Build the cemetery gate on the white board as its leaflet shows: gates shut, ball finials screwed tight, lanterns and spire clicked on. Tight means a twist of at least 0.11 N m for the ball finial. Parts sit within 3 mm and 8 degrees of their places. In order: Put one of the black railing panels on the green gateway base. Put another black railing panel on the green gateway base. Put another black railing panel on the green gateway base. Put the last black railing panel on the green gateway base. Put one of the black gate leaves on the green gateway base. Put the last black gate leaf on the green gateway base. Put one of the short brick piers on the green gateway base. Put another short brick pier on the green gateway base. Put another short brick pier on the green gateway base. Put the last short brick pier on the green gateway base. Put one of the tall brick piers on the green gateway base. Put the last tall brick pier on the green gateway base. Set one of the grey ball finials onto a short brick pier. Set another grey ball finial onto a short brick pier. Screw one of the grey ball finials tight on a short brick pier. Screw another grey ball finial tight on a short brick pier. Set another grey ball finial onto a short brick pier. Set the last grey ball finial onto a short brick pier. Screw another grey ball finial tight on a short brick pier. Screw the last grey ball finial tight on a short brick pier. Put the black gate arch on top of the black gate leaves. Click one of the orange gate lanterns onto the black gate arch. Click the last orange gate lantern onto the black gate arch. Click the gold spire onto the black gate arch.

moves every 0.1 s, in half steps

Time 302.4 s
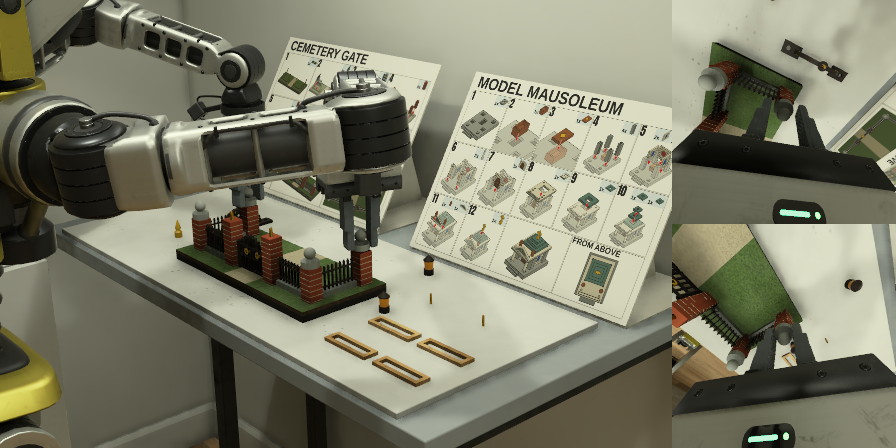C519 R505633607500600500594500533024e508572535 L461633661500600501561500579035e395559683

L500500500500496500500
hold
hold
R500500500500450500511 L500502500500550500465e500500500
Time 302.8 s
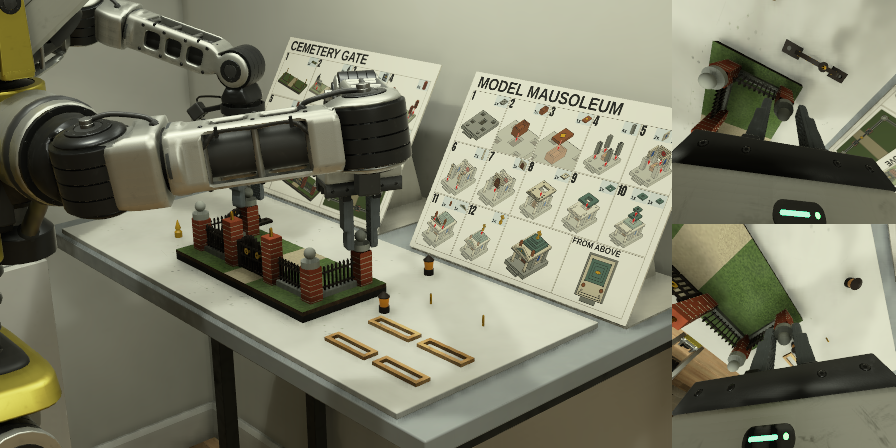C519 R505633607500600500593500536025e508572535 L461633661500600501563500577035e395559683

R500498500500400500500 L500502500500600500500
R500498500500380500500 L500502500500620500500
R500500500500378500500e501500498 L500502500500620500500e497514505
R500502500500378500500 L500502500500620500500
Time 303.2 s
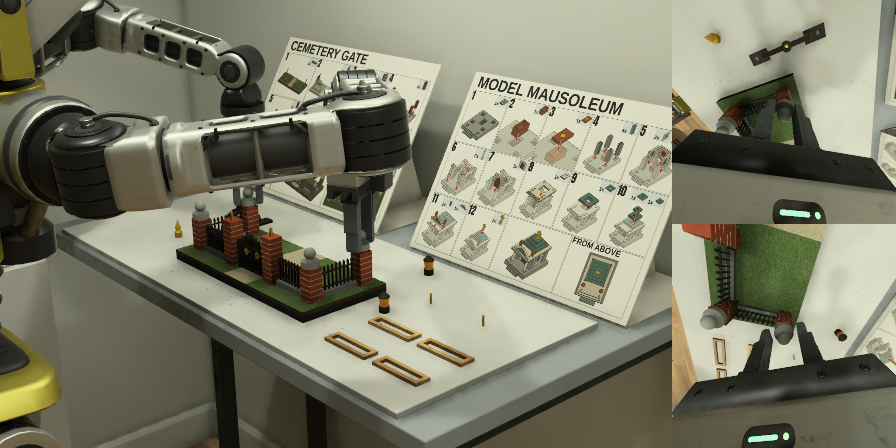C519 R505632607500600500531500595035e508573535 L461633661500600501600500501025e394561684

R500500500500380500500 L500502500500620500500
R500500500500380500500 L500502500500620500500e501510503
R500500500500380500500 L500502500499620502500
R500500500500380500500 L500502500499620502500
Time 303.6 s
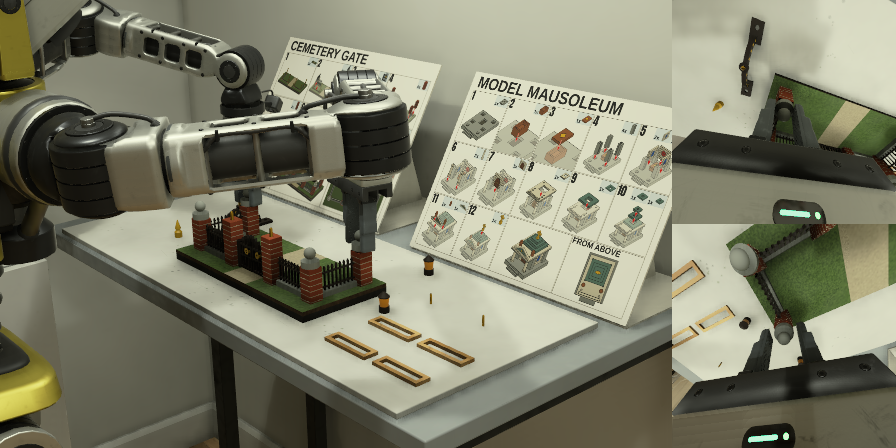C519 R505632607500600500446500584035e508574535 L461633661500600500563500423025e394564685

R502500501500378500500 L500502500500620500500e502508501
R502500501500378500500 L500502500500622500500
R500500500500380500500e499496497 L500502500502622501500
R500502500500380500500 L500502500502620501500
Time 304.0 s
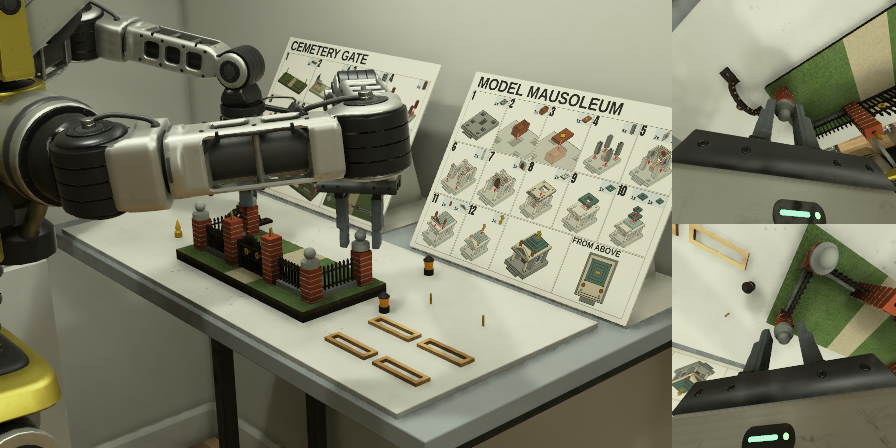C519 R505632607500600500400500510035e508574535 L461633661500600500479500402025e394566685

R500500500502378501500 L500502500500620500500e502508501
R500500500502378501500 L500502500500620500500
R500500500500380500500 L500502500500620500500
R500502500500380500500 L500502500500620500500e502510501
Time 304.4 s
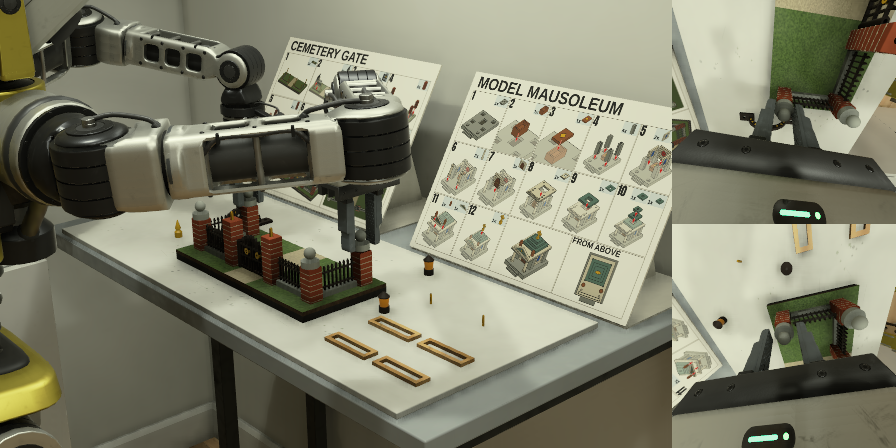C519 R505632607500600500431500428035e508575535 L461633661500600500411500455025e394569686

R500500500500380500500 L500502500500620500500
R500500500500380500500 L500502500500620500500e503504499
R500500500500378500500 L500502500500620500500
R500500500500378500500 L500502500500620500500
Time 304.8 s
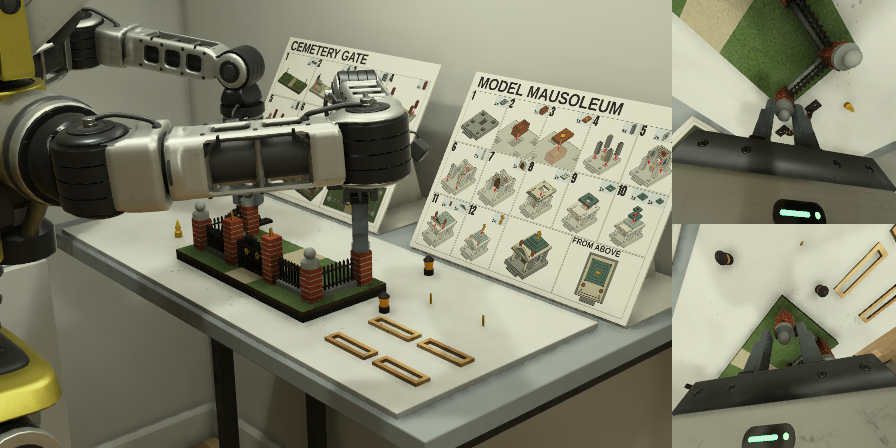C519 R505632607500600500514500401035e508576535 L461633661500600500409500541025e394570686

R500500500500380500500e500498500 L500502500500620500500e499508502
R500500500500380500500 L500502500500620500500
R502500501501380498500 L500502500502620501500e500502500
R500500500500380500500 L500502500502620501500
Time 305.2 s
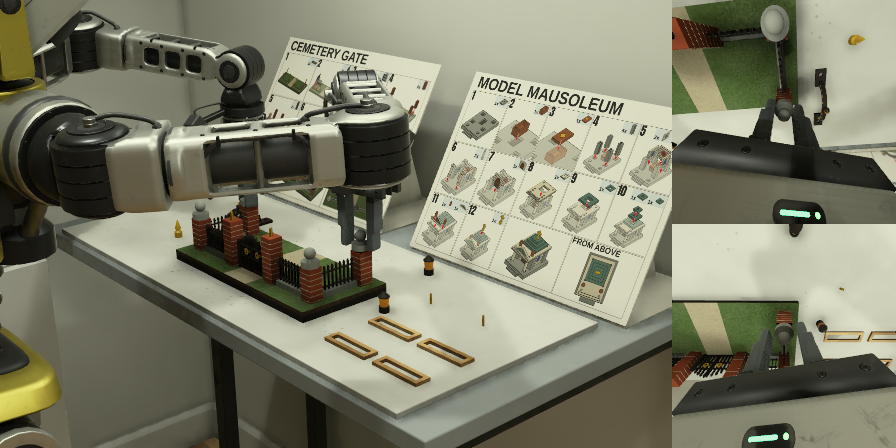C519 R505632607500600501586500448035e508576534 L461633661500600500475500597025e393571686

R500500500500386500500 L500500500500614500500
R500500500500428500500 L500500500500572500500
R500500500500474500500 L500500500500526500500
R500500500
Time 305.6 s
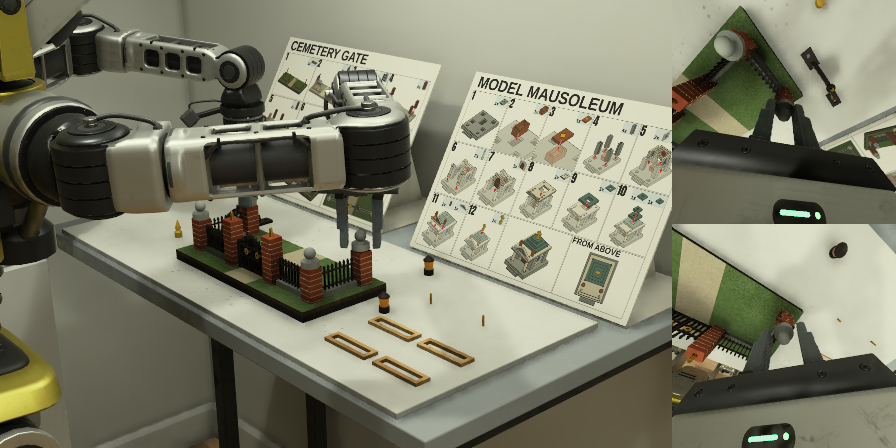C519 R505632607500600500599500489035e508577534 L461633661500600500518500598025e393573687

hold
R500500500500508500465 L500500500500492500510
R500502500500546500500e500492500 L500500500500450500500e501490498
R500504500500588500500 L500500500500406500500
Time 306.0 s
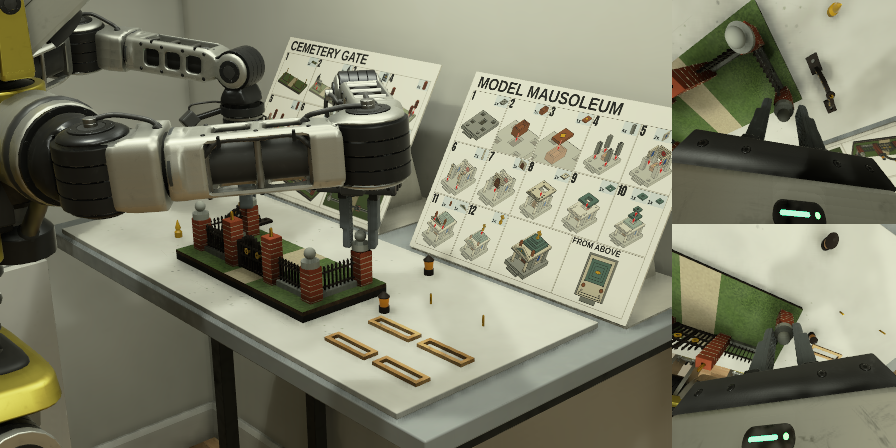C519 R505632607500600500594500467025e508576534 L461633661500600500493500600035e393572686

R500504500500608500500 L502498501500384500500
R500504500500612500500 L502500501500380500500e501492498
R500504500500614500500 L500500500500380500500
R500504500500612500500 L500500500500380500500
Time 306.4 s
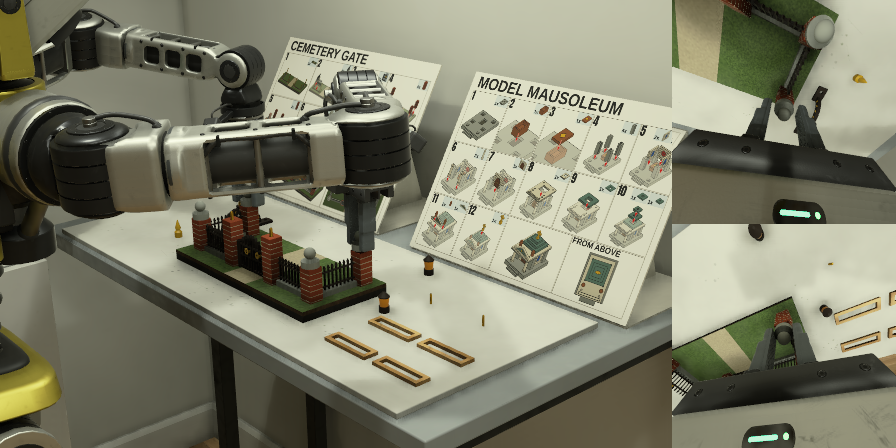C519 R505632607500600501539500408025e508576534 L461633661500600500418500558035e394570686

R500504500500612500500 L500500500500380500500e501492498
R500504500500612500500 L500500500500380500500
R500504500500612500500e500496500 L500500500500380500500
R500504500500612500500 L500500500500380500500
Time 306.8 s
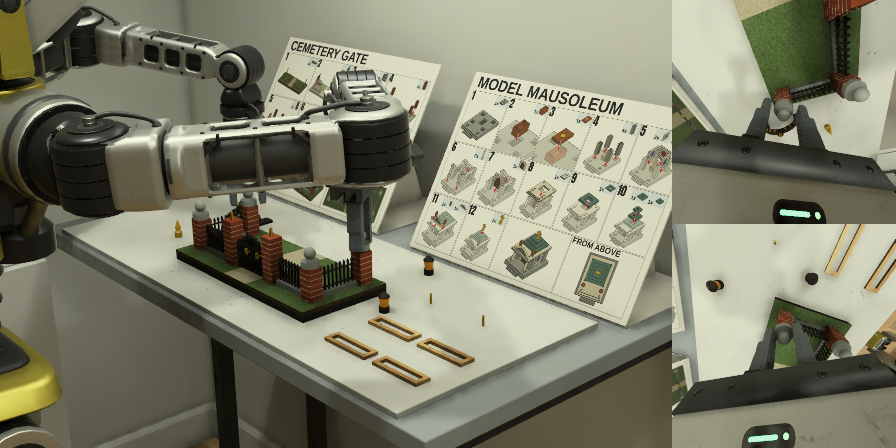C519 R505632607500600500458500409025e508575535 L461633661500600500404500473035e394569686

R500504500500612500500 L502500501500380500500e502488497
R500502500502612501500e499496497 L500500500500380500500
R500502500502612501500 L500500500500378500500
R500502500500612500500 L500500500500380500500
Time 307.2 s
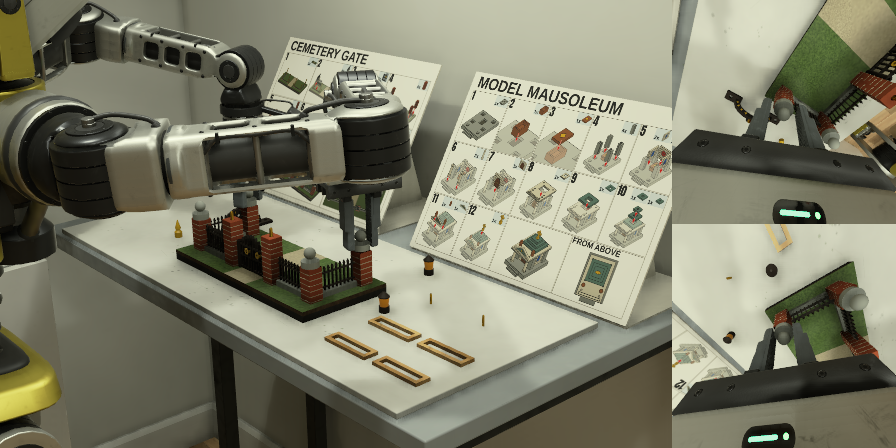C519 R505632607500600500405500470025e508575534 L461633661500600500462500408035e394567686

R500502500500614500500 L500500500500380500500e502490497
R500502500500614500500 L500500500500380500500
R500502500500612500500 L500500500500380500500
R502502501500612500500e500492500 L500500500500380500500e502488497
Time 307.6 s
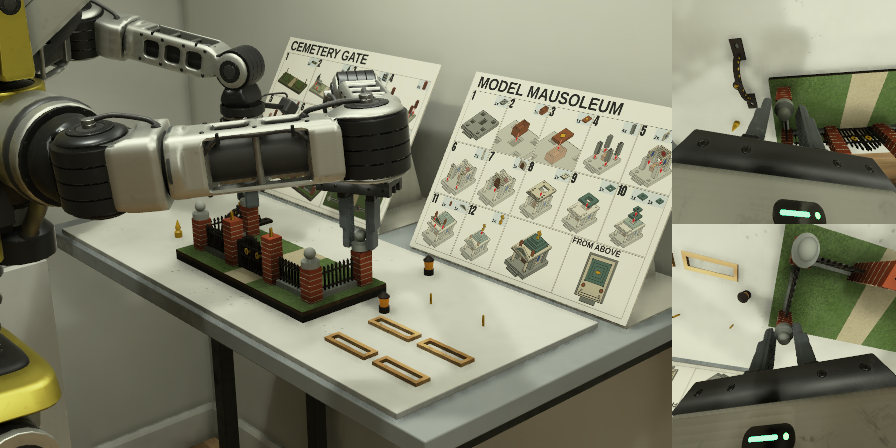C519 R505632607500600500414500551025e508575535 L461633661500600500548500412035e394565685

R502502501502612501500 L502500501500380500500
R502502501502612501500 L502500501501380498500e503486495
R502502501500612500500 L500502500500380500500
R502502501500612500500 L501500498498380499500e501486496
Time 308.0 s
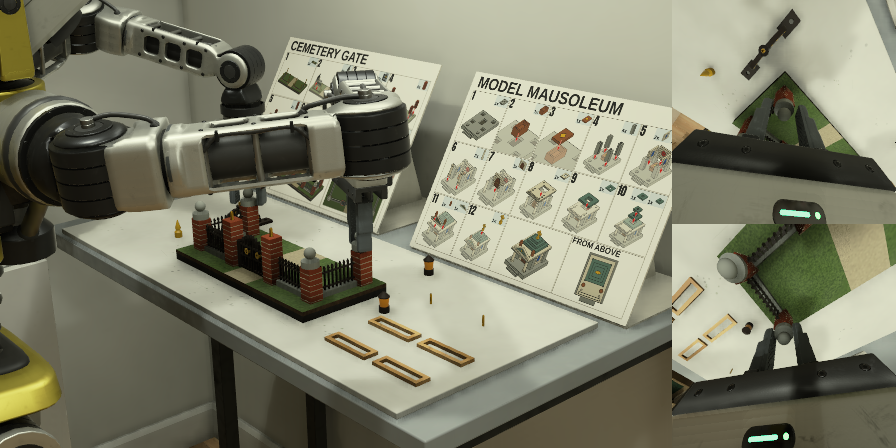C519 R505633607500600500480500598025e508574535 L461633661500600500598500482035e394563684

R502502501502612501500 L500500500498380499500
R500502500502612501500e499492497 L500500500500380500500
R500502500500614500500 L500500500500380500500
R500502500500612500500 L502500501501388498500e502484494
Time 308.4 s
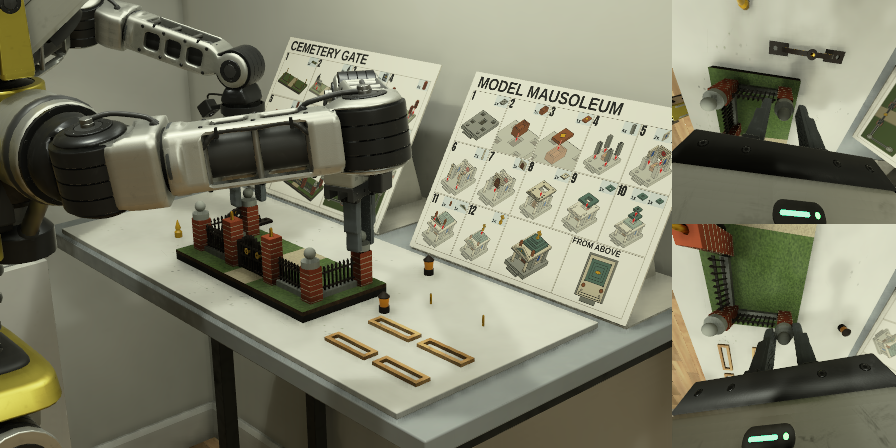C519 R505633607500600500560500580025e508572535 L461633661500600500576500565035e395560683

R502502501500612500500 L500500500500430500500
R500502500500606500500 L500498500500474500500
R500502500500566500500
R500502500500524500500
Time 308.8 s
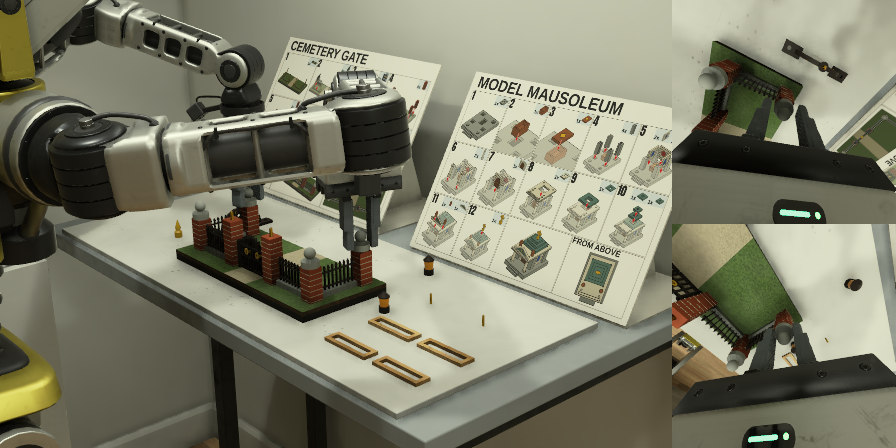C519 R505633607500600500595500533025e508572535 L461633661500600500560500580035e395558683

hold
hold
R500500500500452500510 L500502500500550500465
R500500500500406500500 L500504500500600500500
